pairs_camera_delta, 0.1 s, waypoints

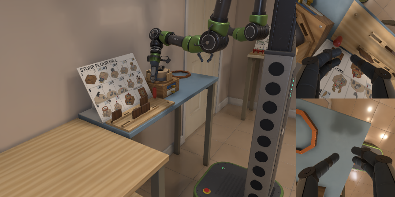R 419 -283 1768, 3 92 38, 96 7 -26, 26, tips 0 -22 146, 12 20 147, -12 21 147. L 30 -111 1363, -7 88 47, -12 46 -88, 19, tips 0 18 145, 12 -17 147, -12 -17 147. Base. Camera 1387, -3 -92 -38

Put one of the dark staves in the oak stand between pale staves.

R: position x=+0 y=+0 z=+0 rotation rx=+0.0 ry=-0.5 rz=-0.3 grip=+1 thumb thumb_x=+0 thumb_y=-1 thumb_z=+0 index index_x=+0 index_y=+0 index_z=+0 middle middle_x=+0 middle_y=+1 middle_z=+0 | L: position x=+2 y=+12 z=-7 rotation rx=+0.1 ry=-5.4 rz=-2.2 grip=+1 thumb thumb_x=+0 thumb_y=-1 thumb_z=+0 index index_x=+0 index_y=+0 index_z=+0 middle middle_x=+0 middle_y=+0 middle_z=+0 | base forward=+0 left=+0 turn_left=+0.1
